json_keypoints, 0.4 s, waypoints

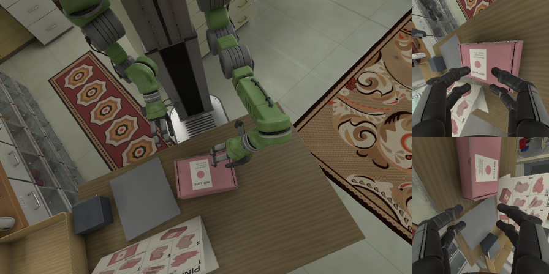R 437 -134 1048, 69 -9 -72, 71 -10 70, 61, tips 18 -39 146, 18 38 146, -18 39 147, -18 -38 147. L 591 37 1057, -10 -58 -81, 19 78 -59, 37, tips 18 27 147, 18 -26 147, -18 -26 147, -18 26 147. Base. Camera 794 14 1771, -39 0 -92, 30 94 -13
{"right": {"points": [353.7, -122.8, 1133.9, 407.8, -129.5, 1019.6, 465.3, -137.8, 1076.0], "thumb": [18.3, -38.7, 146.5], "index": [18.4, 38.3, 146.4], "middle": [-18.4, 38.6, 146.5], "ring": [-18.4, -38.2, 146.9]}, "left": {"points": [603.3, 106.9, 1154.0, 596.3, 59.4, 1040.3, 585.2, 14.5, 1074.2], "thumb": [18.2, 27.1, 146.8], "index": [18.4, -26.4, 146.8], "middle": [-18.4, -26.3, 146.8], "ring": [-18.4, 26.0, 146.6]}, "base": [0.0, 0.0, 0.000]}

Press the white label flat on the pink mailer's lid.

{"right": {"points": [362.3, -148.5, 1146.5, 404.3, -154.3, 1025.5, 472.7, -164.3, 1083.2], "thumb": [18.3, -43.5, 146.5], "index": [18.4, 42.2, 146.4], "middle": [-18.4, 42.4, 146.5], "ring": [-18.4, -43.1, 146.9]}, "left": {"points": [616.1, 162.5, 1159.0, 611.1, 124.3, 1038.4, 595.5, 61.3, 1085.8], "thumb": [18.2, 38.2, 146.7], "index": [18.4, -38.2, 146.8], "middle": [-18.4, -38.1, 146.8], "ring": [-18.4, 37.9, 146.6]}}
